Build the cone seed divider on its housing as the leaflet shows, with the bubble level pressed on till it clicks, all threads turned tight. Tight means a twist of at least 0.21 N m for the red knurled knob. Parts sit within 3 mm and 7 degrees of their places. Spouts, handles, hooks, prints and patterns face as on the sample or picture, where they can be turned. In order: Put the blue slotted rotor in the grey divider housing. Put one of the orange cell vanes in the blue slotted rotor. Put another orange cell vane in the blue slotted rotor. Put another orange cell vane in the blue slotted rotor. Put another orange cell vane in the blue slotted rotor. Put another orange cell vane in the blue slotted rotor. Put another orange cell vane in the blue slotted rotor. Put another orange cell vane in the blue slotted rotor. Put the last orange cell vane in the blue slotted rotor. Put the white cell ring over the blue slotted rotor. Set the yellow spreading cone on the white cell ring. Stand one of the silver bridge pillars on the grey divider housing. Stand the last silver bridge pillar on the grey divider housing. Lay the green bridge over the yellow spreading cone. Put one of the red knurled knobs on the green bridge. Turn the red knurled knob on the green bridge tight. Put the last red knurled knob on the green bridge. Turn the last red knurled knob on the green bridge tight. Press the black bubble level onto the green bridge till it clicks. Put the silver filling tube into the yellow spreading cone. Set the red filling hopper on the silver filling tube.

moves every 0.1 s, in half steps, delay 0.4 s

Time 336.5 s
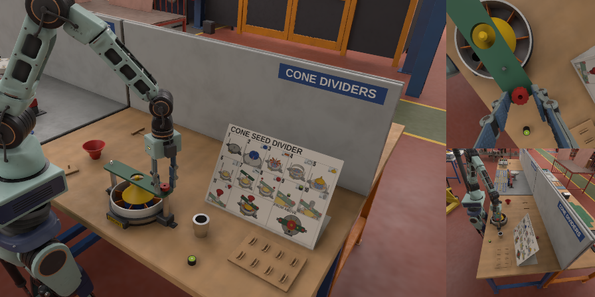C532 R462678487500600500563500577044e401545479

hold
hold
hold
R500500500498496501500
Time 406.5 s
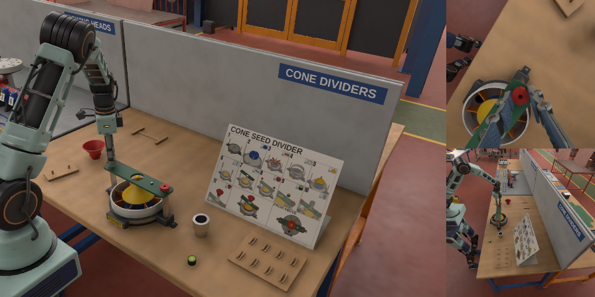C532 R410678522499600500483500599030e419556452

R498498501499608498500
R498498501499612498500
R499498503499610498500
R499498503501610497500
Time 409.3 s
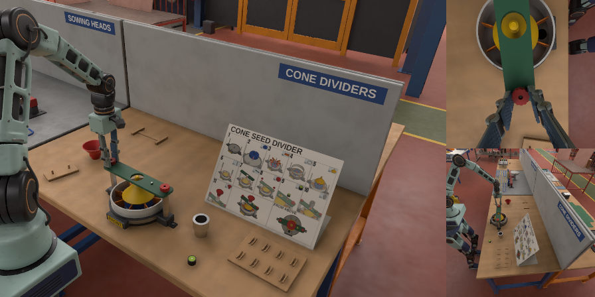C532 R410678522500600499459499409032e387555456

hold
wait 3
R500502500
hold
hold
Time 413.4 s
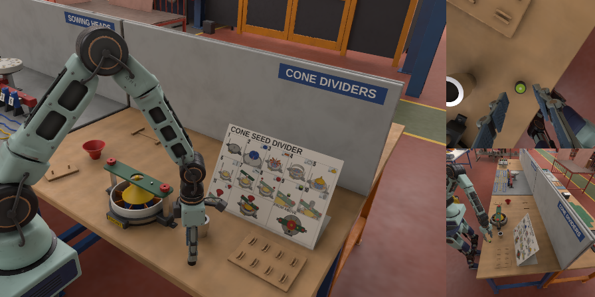C532 R487701444500600500519500402051e442556434

R503538501
R502546499502498499500
R501538502
R500522500
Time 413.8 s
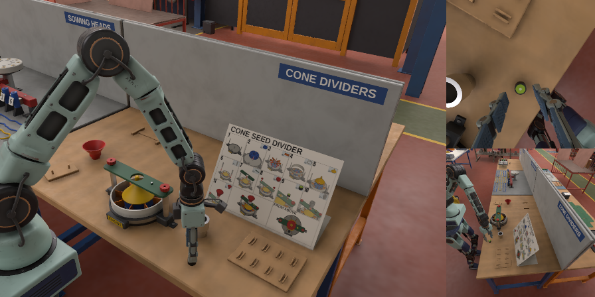C532 R487703444500600500518500402051e443557435

R500508500500500500500
R502502499
R500500500
R498500501500500500464
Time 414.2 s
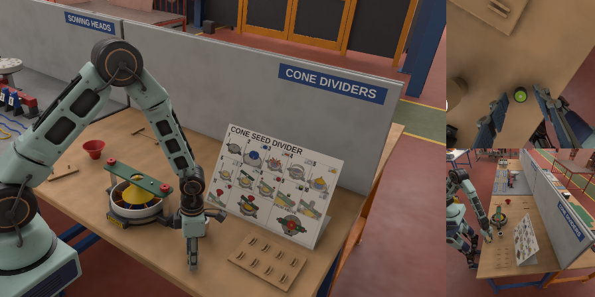C532 R487712444500600500519500402051e449563436

hold
hold
hold
hold
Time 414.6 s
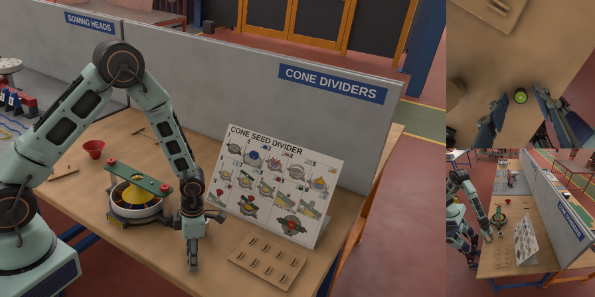C532 R487712444500600500519500402051e449563436

hold
hold
hold
R502488499
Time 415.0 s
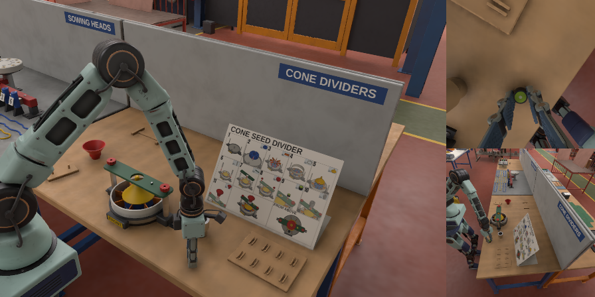C532 R487712444500600500519500402025e449563436

R500474500
R498450501
R497430504e449458496
R494412510500504500500
R485408520498508501500
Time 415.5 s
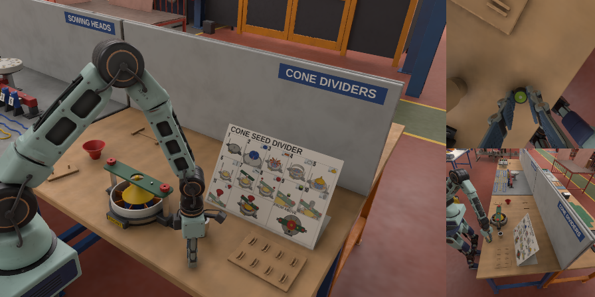C532 R487710444500600500519500402025e448561435

R476408534498510501500
R468416549498514501500
R460432559499518503500
R454444571501522502500
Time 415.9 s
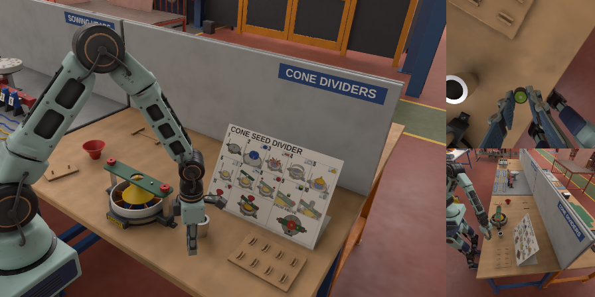C532 R486697445501600501518501402025e439554434

R449458578500524500500
R446468582500524500500
R443476585501524502500
R443480585501526502500
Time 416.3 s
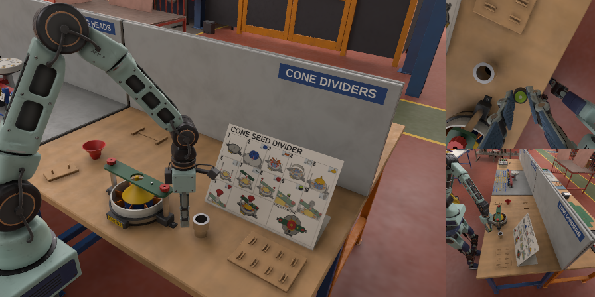C532 R479677456500600500506500400025e420544432

R443482585501526502500
R444486582500526500500
R451502573500522500500
R460520559501518502500
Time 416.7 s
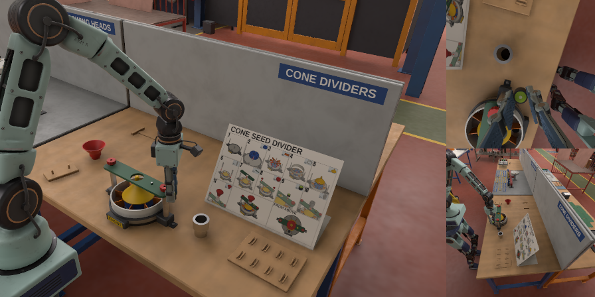C532 R467671474500600500488500401025e411544436

R477526535503512501500
R491526513
R498518501
R500510500
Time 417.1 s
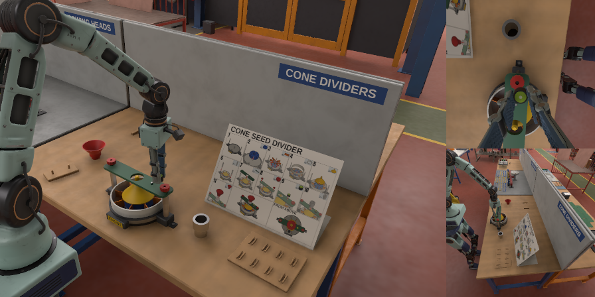C532 R455670490500600499471499404025e407546442

R500504500
hold
hold
hold
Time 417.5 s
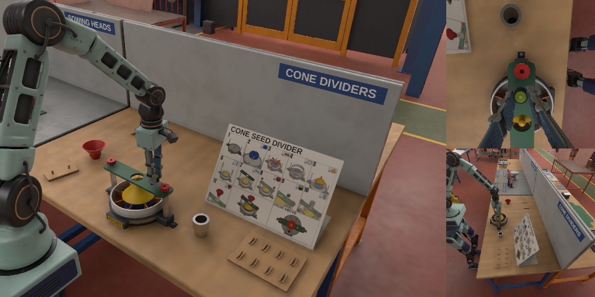C532 R453674493500600500467500406025e407548445

R493502503
R486506507
R484510508
R487510506
R493512503
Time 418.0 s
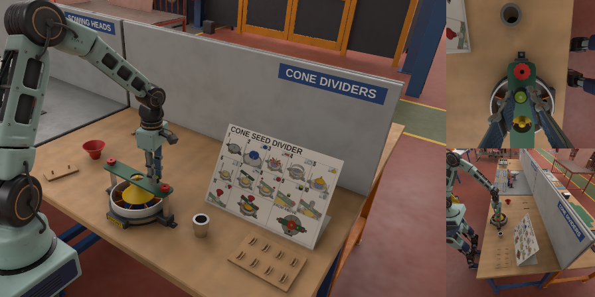C532 R453675493500600500467500406025e407548445

R496514502
R500514500
R500514500
R500514500
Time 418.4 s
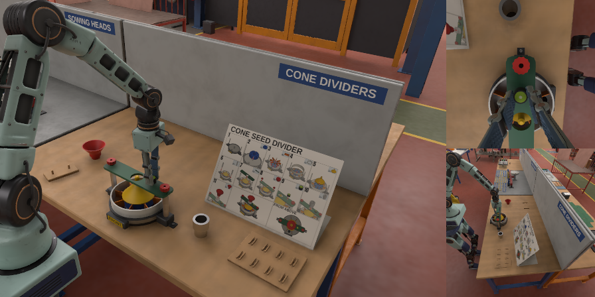C532 R450677495500600500467500406025e406548446

R500518500
hold
hold
R500512500
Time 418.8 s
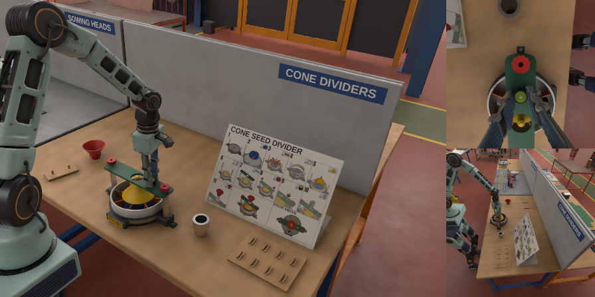C532 R450678495500600501467500406025e406549448

R500506500
R500502500
R500496500
hold
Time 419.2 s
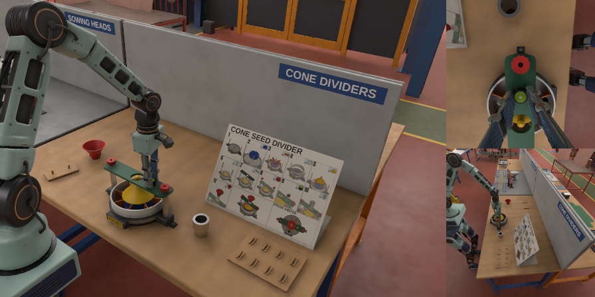C532 R450679495500600501467500406025e407549448

hold
R500496500500500500521
hold
hold
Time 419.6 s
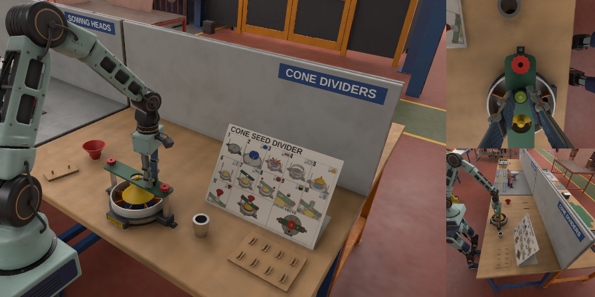C532 R450679495500600500467500406025e406549447

hold
hold
hold
R500490500
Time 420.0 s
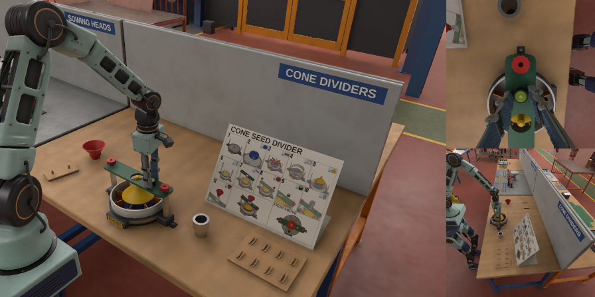C532 R450678495500600501467501406037e406549447

R502476499
R509460496500496500500
R522452490500492500534
R549466476500482500500
R575490462498474501500
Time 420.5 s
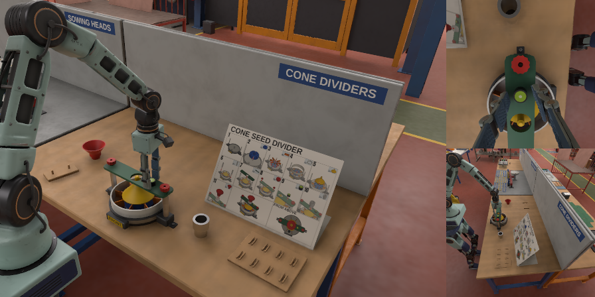C532 R450677495500600500467500406046e406548446

R586510456498470501500
R590520456500468500500
R586526458500468500500
R586530458500470500500
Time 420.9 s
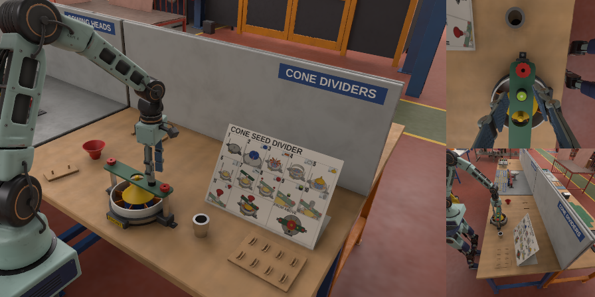C532 R455669492500600501474501403054e407546442

R580540459499472498500
R571550463499474498500
R554560474499480498500
R536562483502488499500
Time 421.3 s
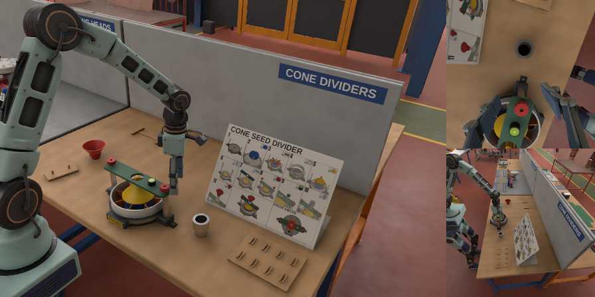C532 R477673482499600500500500400080e422550443

R518548491502494499500
R505530497
R500514500
hold
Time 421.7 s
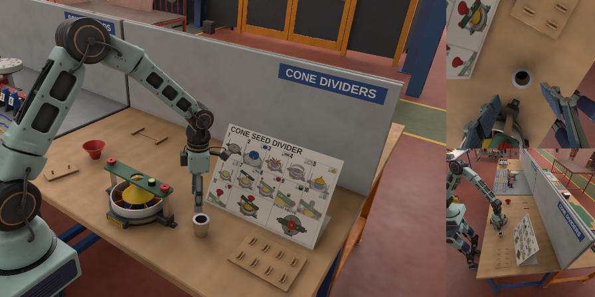C532 R490683475499600499516499401080e431556444

hold
hold
R500508500499498498500
R501518502
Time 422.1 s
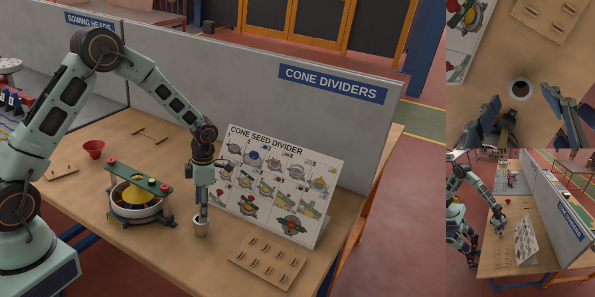C532 R492691474500600500518500402080e436559446

R501532502
R503542501
R502544499
R500540500
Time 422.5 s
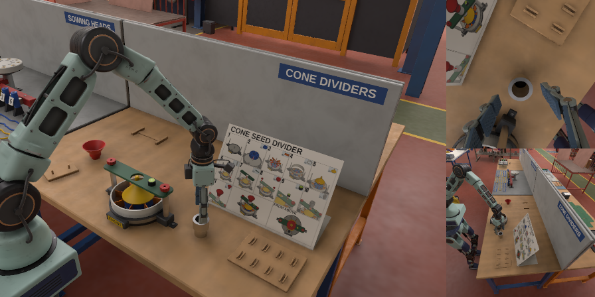C532 R492691474500600500519500402080e436560446

R498528501
R498516501
R499508498
hold
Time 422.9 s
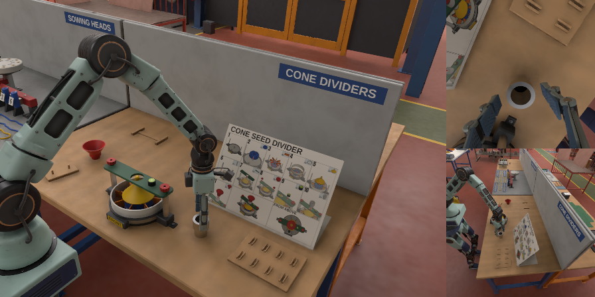C532 R492700474500600500519500402080e440565450

hold
R500498500502500499463
hold
R500500500500500500500
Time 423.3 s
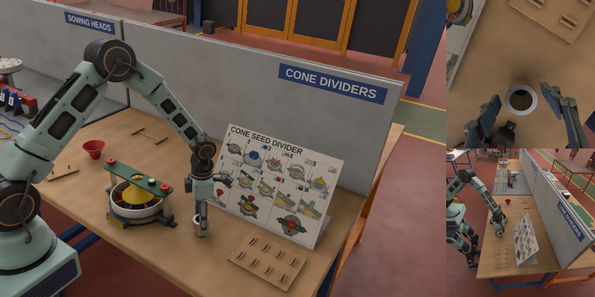C532 R492704474500600500519500402080e441566450

hold
hold
hold
hold
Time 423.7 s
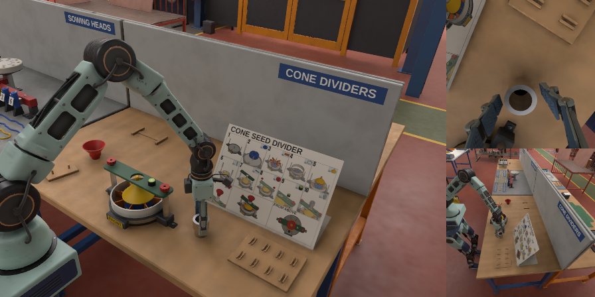C532 R492704474501600501519500402065e441566450

hold
R500488500
R500472500
R500448500
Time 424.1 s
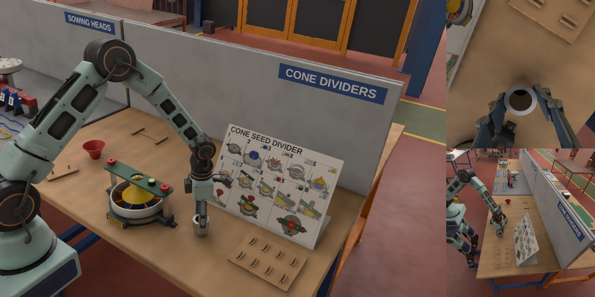C532 R492704474501600500519500402053e441566450

R501426502
R498408501
R496396502
R489396505
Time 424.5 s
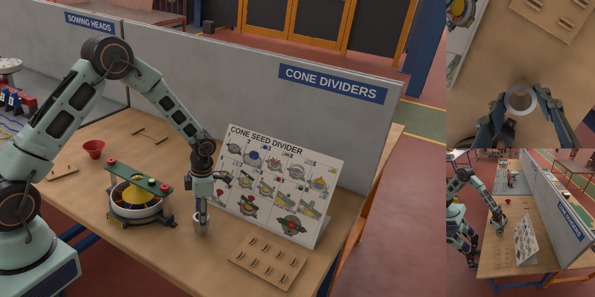C532 R492698474501600500519500402053e439563448

R479400512
R459412522
R442424532
R426446540
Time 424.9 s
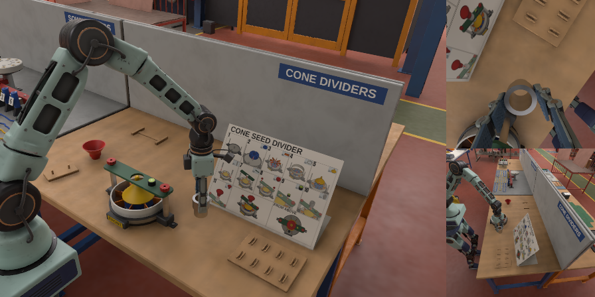C532 R491679475501600501519500402053e432555443

R416464547
R412484547
R406496550
R407502552
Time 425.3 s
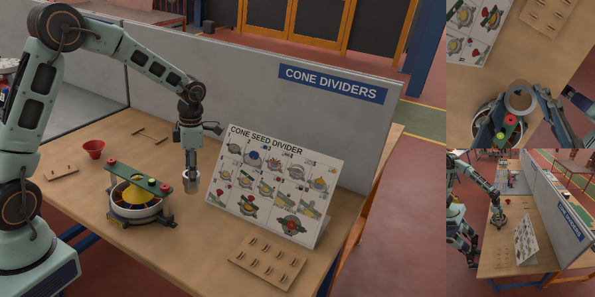C532 R482661480501600500519500402053e421547436

R409504551
R409506551
R410508548e468502516
R422522540
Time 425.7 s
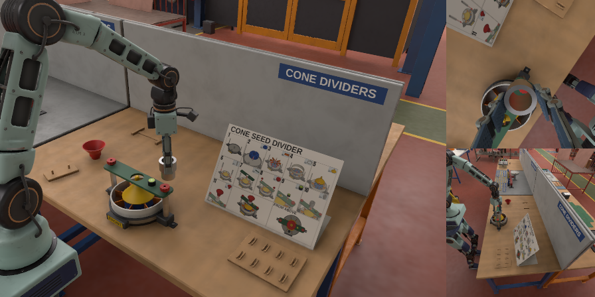C532 R462658490501600500519500402053e411543435

R438536532
R467536518501502502500
R488526508
R498516501
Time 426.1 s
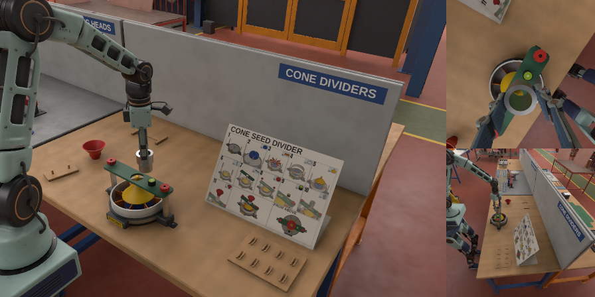C532 R440661502501600500519500402053e403543438

R500510500
hold
hold
hold
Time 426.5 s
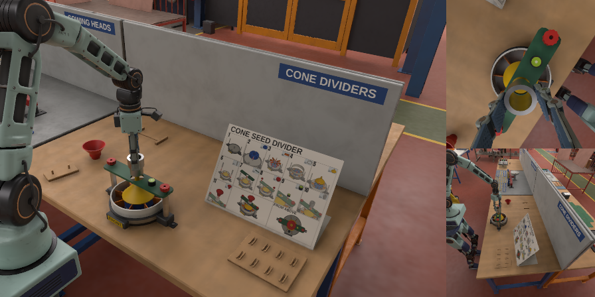C532 R436667504500600500518500402053e402545442

R499506498
R499512498500498500500
R502514499
R502512499
R499516498
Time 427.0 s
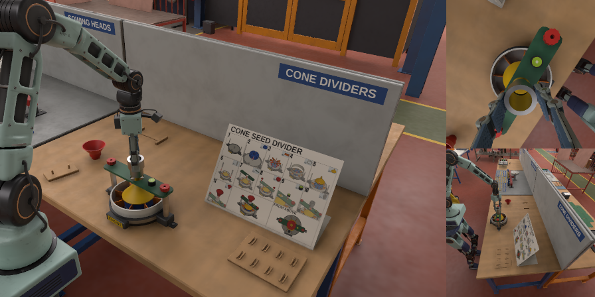C532 R436668504500600500518500402053e403546442

R500522500
R500528500
R500530500
R500524500
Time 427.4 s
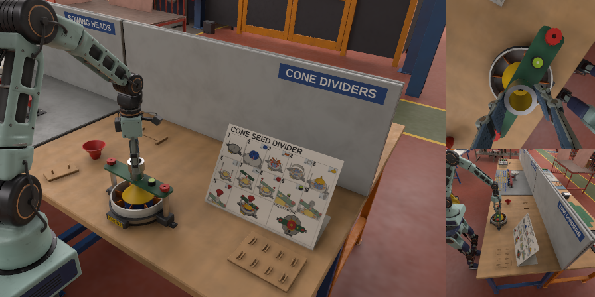C532 R436671504500600500519500402053e403546444

R500514500
R500506500
hold
hold
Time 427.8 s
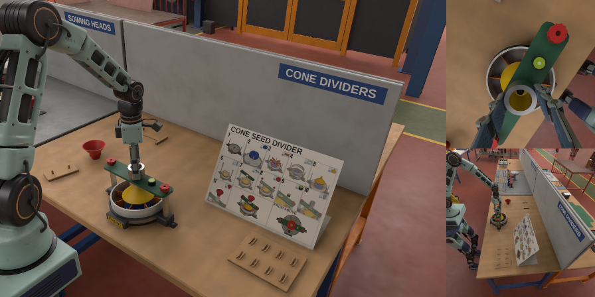C532 R436677504500600500519500402053e404549447

R500502500500500500521
hold
hold
hold
hold
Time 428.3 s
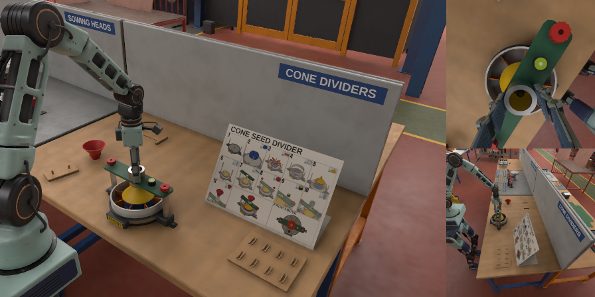C532 R436678504500600500519500402053e404549448

hold
hold
hold
R500488500
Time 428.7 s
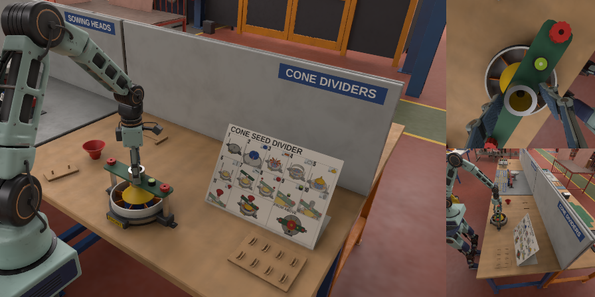C532 R436679504500600500519500402074e404549448

R500474500
R500456500
R495448504500498500540
R481450525502488499540
R464460549503478501540
R447484566503470501538
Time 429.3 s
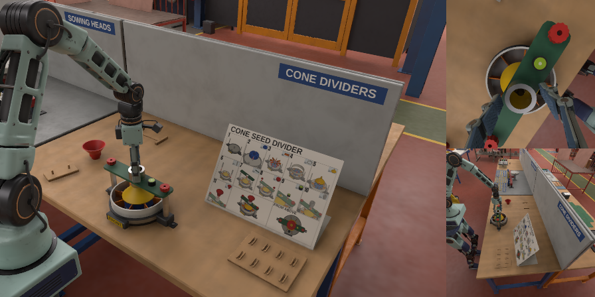C532 R436675504500600500519500402074e403547445

R442508573504466498500
R440520578505464497500
R440520578505464497500
R439520576506464499500
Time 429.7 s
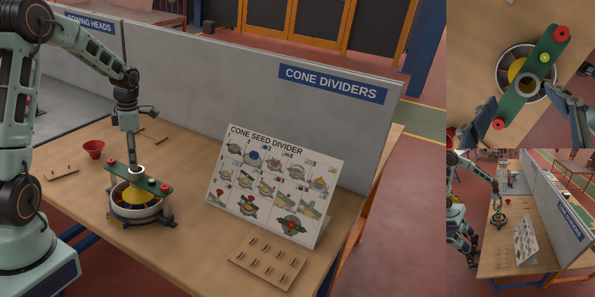C532 R430665511500600502530502405106e401546444

R439520576506462499500
R441520575505462497500
R441520575505464497500
R439520576505464497500
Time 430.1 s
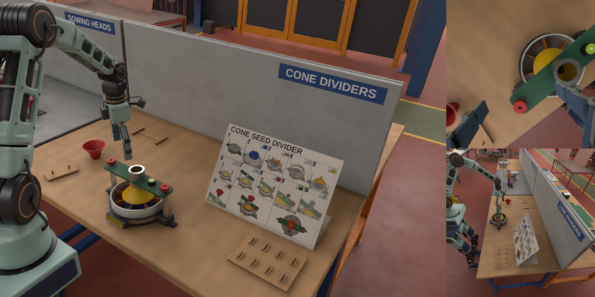C532 R419668525501600504552503414124e399551451

R441520575507464497500
R439520576507464497500
R439518576507464497500
R441520575506466495500
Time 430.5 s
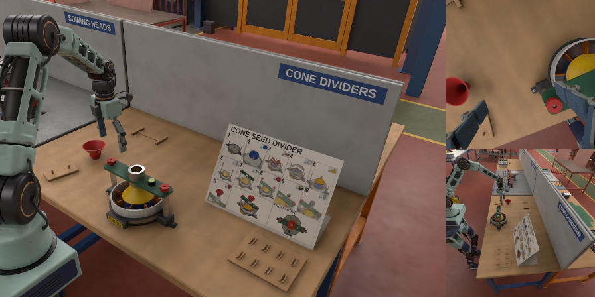C532 R406673542501600507573504432124e396559461

R441520575506466495500
R439520576505464496500
R442524577505464496500
R450536566506470495500
